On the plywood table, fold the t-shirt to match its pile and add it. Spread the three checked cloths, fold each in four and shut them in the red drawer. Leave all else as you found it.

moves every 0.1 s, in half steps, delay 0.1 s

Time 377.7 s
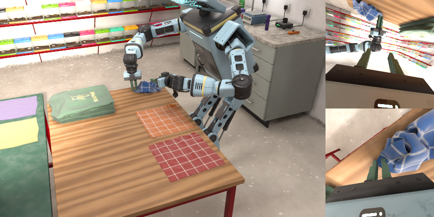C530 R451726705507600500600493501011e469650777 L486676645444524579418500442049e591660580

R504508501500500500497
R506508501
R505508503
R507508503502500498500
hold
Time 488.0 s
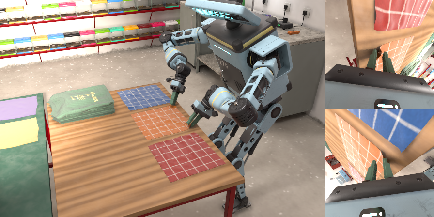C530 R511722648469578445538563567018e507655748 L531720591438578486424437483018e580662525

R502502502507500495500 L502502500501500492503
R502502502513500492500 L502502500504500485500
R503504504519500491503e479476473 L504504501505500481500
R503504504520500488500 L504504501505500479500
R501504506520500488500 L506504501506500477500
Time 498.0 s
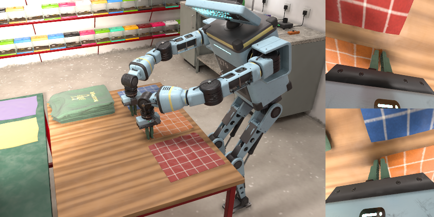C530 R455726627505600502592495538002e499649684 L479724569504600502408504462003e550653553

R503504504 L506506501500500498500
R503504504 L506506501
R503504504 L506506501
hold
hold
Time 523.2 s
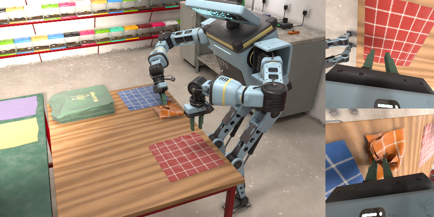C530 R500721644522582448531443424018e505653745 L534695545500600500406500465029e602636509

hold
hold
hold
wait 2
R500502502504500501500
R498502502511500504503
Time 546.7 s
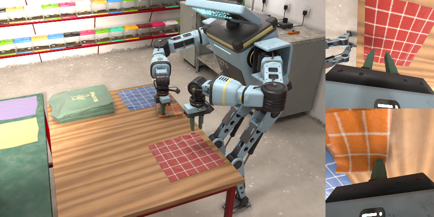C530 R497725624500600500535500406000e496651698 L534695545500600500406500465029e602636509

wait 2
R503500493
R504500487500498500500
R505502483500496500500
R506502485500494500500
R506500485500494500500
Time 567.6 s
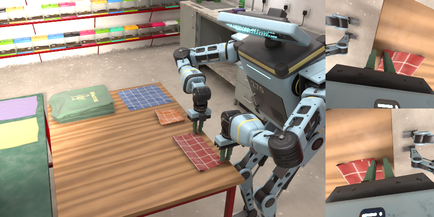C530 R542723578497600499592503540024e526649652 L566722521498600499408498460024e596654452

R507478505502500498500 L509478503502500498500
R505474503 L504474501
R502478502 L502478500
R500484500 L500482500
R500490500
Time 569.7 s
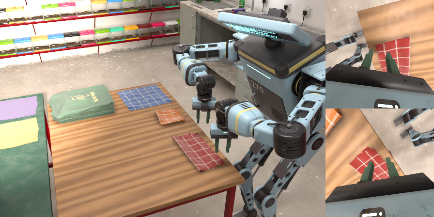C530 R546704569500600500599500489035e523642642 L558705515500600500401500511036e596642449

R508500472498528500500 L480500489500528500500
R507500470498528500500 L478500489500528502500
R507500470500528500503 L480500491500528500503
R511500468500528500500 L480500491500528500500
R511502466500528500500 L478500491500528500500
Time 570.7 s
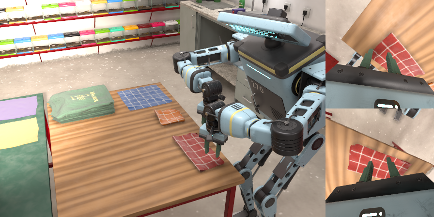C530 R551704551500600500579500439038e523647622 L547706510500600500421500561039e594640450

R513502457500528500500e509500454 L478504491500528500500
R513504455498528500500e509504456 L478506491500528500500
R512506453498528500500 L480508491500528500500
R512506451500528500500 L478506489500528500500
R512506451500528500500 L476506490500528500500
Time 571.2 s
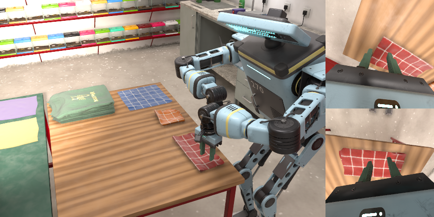C530 R554706539500600500560500420041e526648609 L541707508500600500440500580042e592640452

R512508453500526500503 L478508491500526500500
R513508455498524500500 L481508493500524502500
R510506464498520500500 L485506494500520502500
R506504475500514500500 L489504496500514500500
R502502488500506500500
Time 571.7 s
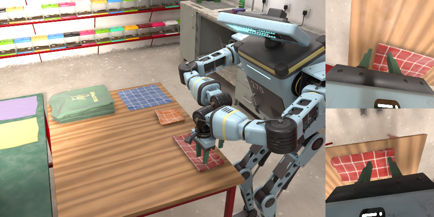C530 R557707528500600500541500409044e530650599 L536709506500600500459500591042e591641453

hold
hold
hold
R503504493 L500504502
R504510487 L501508504500500502500
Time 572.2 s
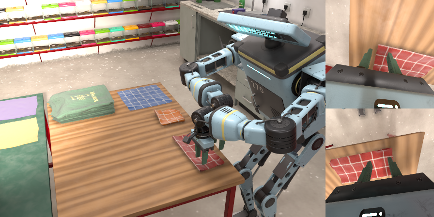C530 R557708526500600500540500408044e531650598 L535709506500600500460500592042e591641454

R505518483502500502500 L501512506502500502500
R507522479502500502497 L501514506
R506526477502500502500 L499518506502500502500
R505530479502500502500 L499522508504500501500
R506530485502500502500 L501524506504500501500
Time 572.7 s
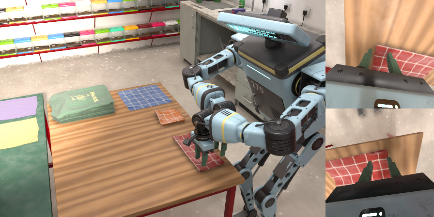C530 R559713521499600502540502408041e534652593 L535713507499600502460498592042e591643454

R504528489 L501524504
R501530494502500500500e510508488 L500526502502500502500e500506502
R499532496 L500528502
R500532498500500502500 L498528500
R500532500 L500530502
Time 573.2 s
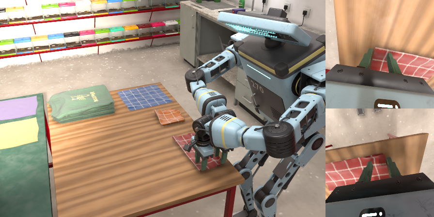C530 R559723519498600504540505408041e537657590 L535721508498600504460495592042e591647455

R502524500500500500500 L500524500
R500516500 L500518500
R500508500 L500510500
hold
hold
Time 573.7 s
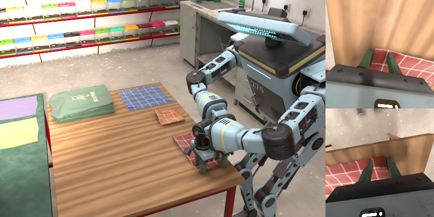C530 R560726519498600504540505408041e538658589 L535724508498600504460495592042e591649455

R498506502500500500495 L498506502502500502494
R497506505500500500490 L499506504504500501490
R497506505502500500500 L497506507504500501492
R497506505502500500493 L497506509502500502490
R495506507 L496506511504500501496
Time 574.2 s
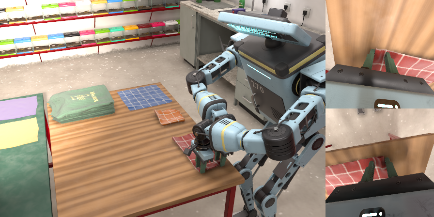C530 R559726520498600505540506408025e538658589 L535724509497600505460494591023e591649455

R495506507500500502497 L497506509504500501497
R495506507502500502500 L497506507
R495506507502500502495 L497506509504500501496
R495506509502500502500 L496506511
R497508507502500500500 L495506509504500501500
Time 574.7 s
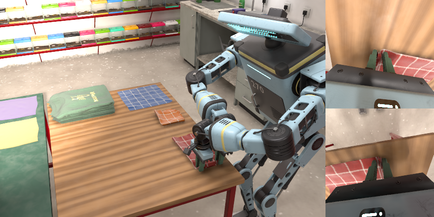C530 R559726521496600507540508409017e538658590 L535724510497600507460492591018e591650455

hold
R497506505502502500500 L497506507504502501500
hold
hold
R497506505502500502495 L497506509505500503493
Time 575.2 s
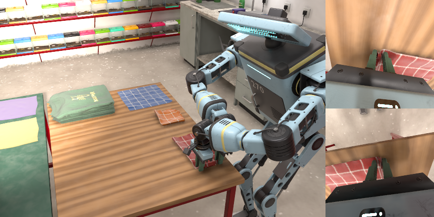C530 R559726521497600508539508408017e538658590 L535724510497600508460492591018e591650455

R495506507504500501492 L496506511507500503491
R495508509 L495506509506500501500
R497508507502500500497 L497506507504500501497
R495508509 L495506509
L497506507
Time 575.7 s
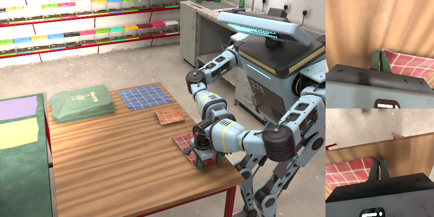C530 R558726522496599509539510409006e538658590 L534724512495599511461488591005e591651455

hold
hold
L500506500500500500490
R497510505500500500500
hold
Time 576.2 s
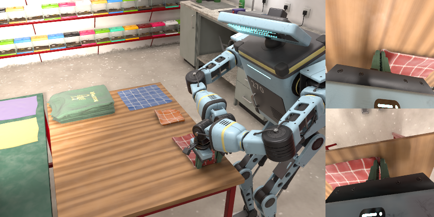C530 R558726523496599509540510409007e537658590 L534724512495599512461487591003e591651455

hold
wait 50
R497498505500500500500 L498498500498500498500
R497486507498500498500 L498486502493500497500
R497474509496500499500 L497472505493500497500
R497464509496500499500e484478515 L495462509493500497500
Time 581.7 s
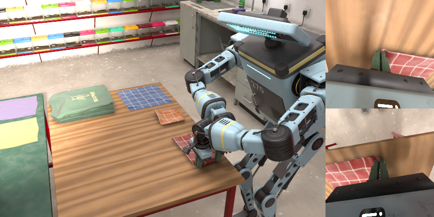C530 R557723523496600508540509409003e536657592 L533722513496600509461490591003e590649456

R496460511498500498495e484474515 L494458513
R494460515e485476517 L493462517498500498500
R491464522 L491464520
R490466524 L489466522
R491472520 L489470520
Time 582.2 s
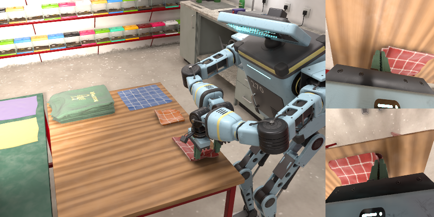C530 R556713528497600506540507408002e531650597 L532712517497600506461493592003e586644459

R492480515 L492478515
R496488511 L497490509
hold
hold
hold
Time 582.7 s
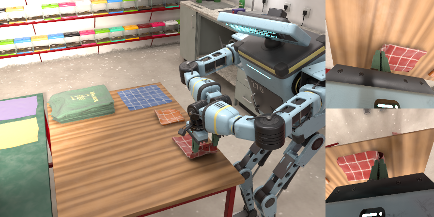C530 R554709531497600507540507408002e530649600 L530708520497600507460493592003e584643461

hold
hold
R500502498
hold
R502502500
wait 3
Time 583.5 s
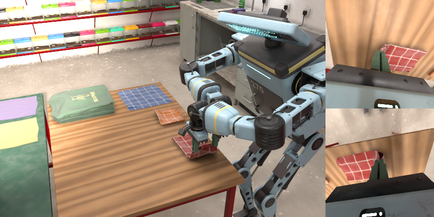C530 R555709530497600507540507408002e530649599 L530708520497600507460493592003e584643461

hold
B500496500
B501490500
L498500502 B501483500
B501477501
B501472501
B502468501
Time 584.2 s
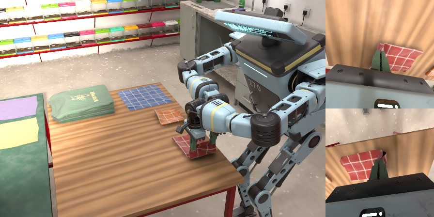C530 R552709538497600507540507409002e526649608 L527708527497600507460493592003e581643470

B502466500
B502467501
B502469501
B502471501
B501476500
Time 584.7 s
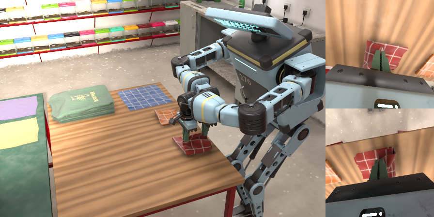C530 R545709553497600506540507409002e520649621 L521708542497600506460493591003e575643483

B501482500
B501488500
hold
hold
hold
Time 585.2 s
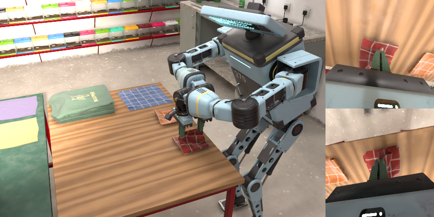C530 R542709561497600506540507409002e517649629 L517708550497600506460493591003e572643491

hold
hold
hold
hold
R500500502496500499500 L500500500496500499500
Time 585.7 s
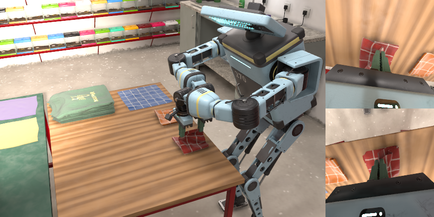C530 R542709560497600506540507409002e517649629 L517708550497600507460493591003e572643491

R499500504491500495500 L499500504489500496500
R495502509485500492500 L495502509483500493500
R494506511478500489500 L494506511478500489500
R494508513474500488500 L494508511474500490500
R494510513474500488500 L496508511474502488500
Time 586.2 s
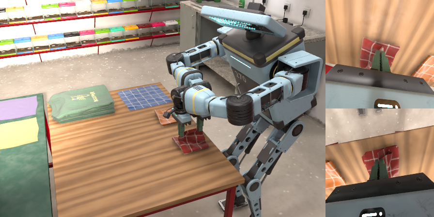C530 R541710562503600493540492409002e514653641 L517709551503600493460508591003e565641500

R494512515474500488500 L494510513474502488500
R494512515474502488500 L492514513472500488500
R492514515474502488500 L492514515472500488500
R493518517474500488500 L492516515472500488500
R493520517472498488500 L492520515472500488500
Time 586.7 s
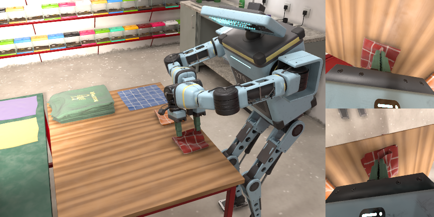C530 R539713566512595471537469413002e513660656 L515712555513595471462532587003e558642515

R491522518474500488500e512526573 L492522515474500490500
R493526517478500489500 L492522515478502491500
R494526513482500491500 L494524513483502493500
R497520509487500494500 L497520509487500496500
R499514504491500495500 L497512505489500498500
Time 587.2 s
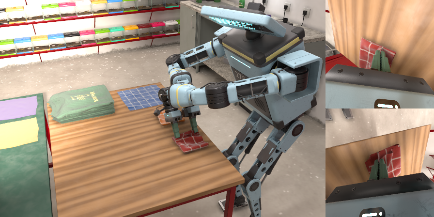C530 R538719570521585451533447422002e517667673 L513718559521584451467554578003e554647535

L498506502
R500502500498500500500
L500500498
hold
hold
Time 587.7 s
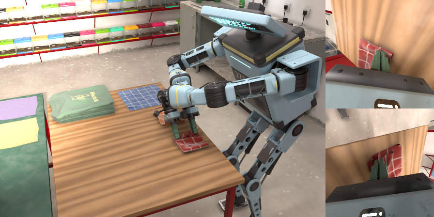C530 R537721571522582447532443425002e518669676 L513719559522582447467557575003e554649539

hold
L500500498
L500502498
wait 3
R500496502502500500516 L498494500502500500515
R498494502 L498490502504500501500
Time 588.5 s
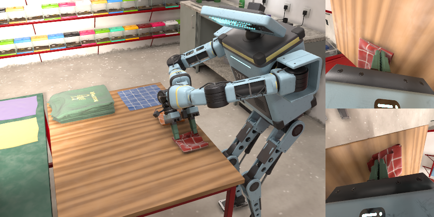C530 R537721571522582448532443424002e518669676 L513720559522582447467557575003e554648538

R498496502502500502500
hold
L500500502
hold
hold
hold
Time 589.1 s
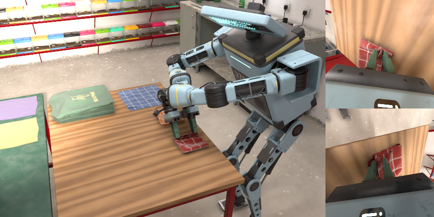C530 R537720571522583449533444424018e518668676 L513718560522583449467556576018e554648537

R500500500504500501500 L500500502504500501500
R498502502509500503500 L498502502509500505503
R498502502515500506500 L496504503515500508500e501488471
R499504506522500509503 L497504505522500509500
R495504507524500512500 L497504507524500510500
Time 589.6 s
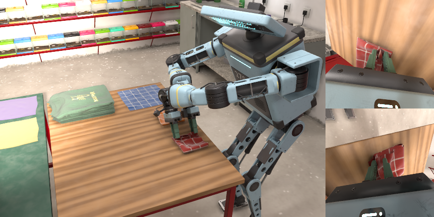C530 R537721572518589458535454418021e516666671 L512719561518589458465545582021e554646531

R495506509524500512500 L497506509524500510500
R496504511526500512500 L496506511526500510500
R496506513526500510500 L496506513526500510500
R492506513526500510500 L494506515526500512500
R491506518526500512500e492478463 L491508518526500512500
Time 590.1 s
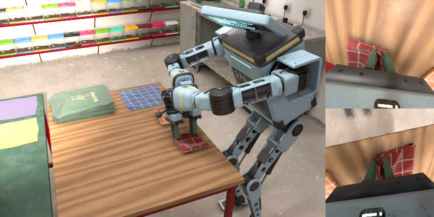C530 R535722575509598481539479410021e514662661 L511720564508598481462521590021e557647520

R491504522524500512500e493478471 L489506522524500510500
R490502526522500511500e495482481 L490502524522500509500
R488498526517500507500 L488498528517500507500
R488494526513500506503 L488496526513500506503
R491486520 L491486520
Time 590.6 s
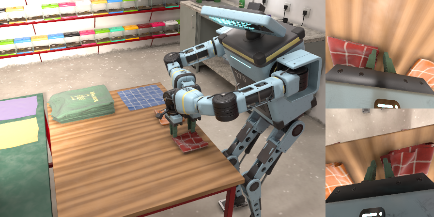C530 R533722582500600499540499408024e512657656 L508721570501600499461501592024e559650516

R496478511 L496476511502500502500
R499470504 L497470505
R500468502 L500468500500498500503
R500470500502500500500 L500470498500492500500e497478496
R500472498502500500503 L495472497500486500500
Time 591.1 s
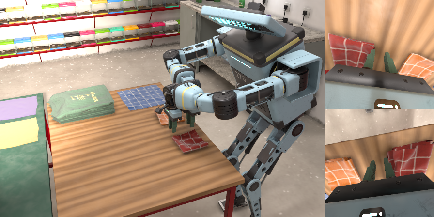C530 R532715583500600500540500408024e511654657 L507713572500600500458500591027e558646515

R502474498 L493474495500482500500
R504478497 L492476491500482500500
R501478496 L489476486500482500500
R501478494 L487478484500482500500
R503478491 L487480482500482500500
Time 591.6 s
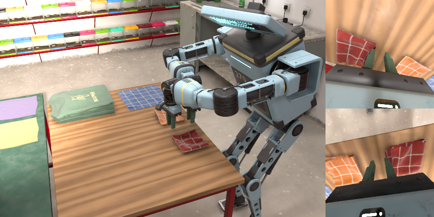C530 R532708582500600500540500408027e510650656 L505706569500600500444500583027e558642514

R503482491 L487480482500484500500
R503488493 L489484484500488500500
R503492495 L492490489500490500500
R502494498 L497496494
R500498498
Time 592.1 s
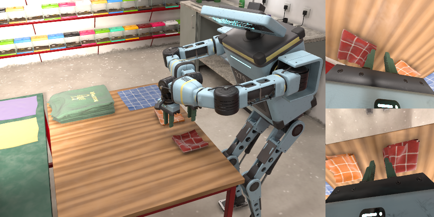C530 R533705581500600500540500408027e510649654 L502703565500600500435500576027e558641513

hold
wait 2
B500499500
B500497500
B500494500
B500491500
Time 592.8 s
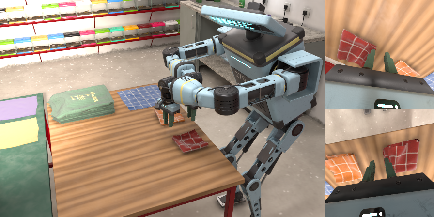C530 R533705582500600500540500408027e510649655 L502703566500600500435500576027e558641514

B500488500
L498500500 B500485500
B500483500
B500481500
B500478500
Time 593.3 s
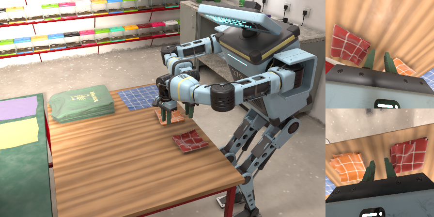C530 R530705590500600500540500408027e507649663 L499703574500600500435500576027e555641522

B499476500
B499474500
B500472500
B500470500
B500469500
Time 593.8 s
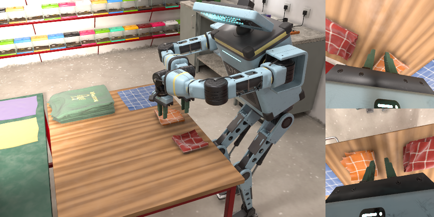C530 R525705603500600500540500408027e502649677 L494703588500600500435500576027e550641536

B500467500
B500466501
B499464501
B499463500
B500462500
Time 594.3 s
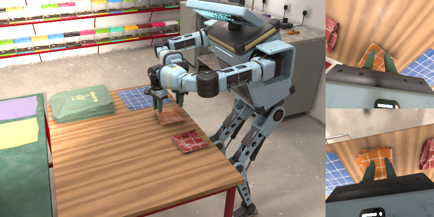C530 R519705619500600500540500408027e497649691 L489703604500600500435500576027e545641549

B500462500
B500461500
B499461500
B499460500
B500460500
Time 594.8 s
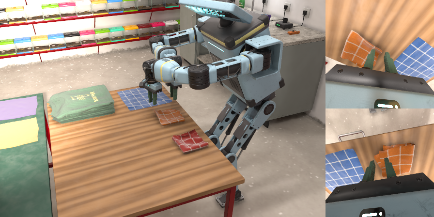C530 R511705641500600500540500408027e488649715 L481703626500600500435500576027e537641574

B500460500
B500461500
B500462500
B499462500
B499462500
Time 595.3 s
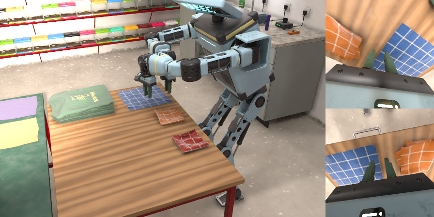C530 R504705661500600500540500408027e481649735 L473703646500600500435500576027e529641594

B500464500
B500465500
B500467500
B500468501
B500469500
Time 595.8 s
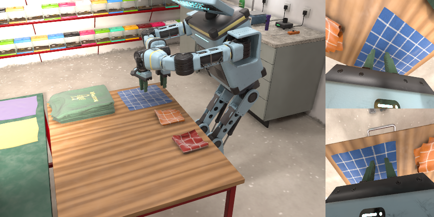C530 R497705679500600500540500408027e475649753 L467703664500600500435500576027e523641611

B499471500
B499474500
B500476500
B500477500
B500479500
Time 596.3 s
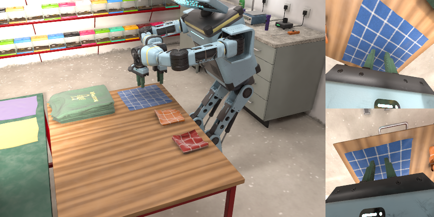C530 R493705692500600500540500408027e470649766 L462703677500600500435500576027e518641625

B500482500
B500485500
B500488500
B500490500
B500492500
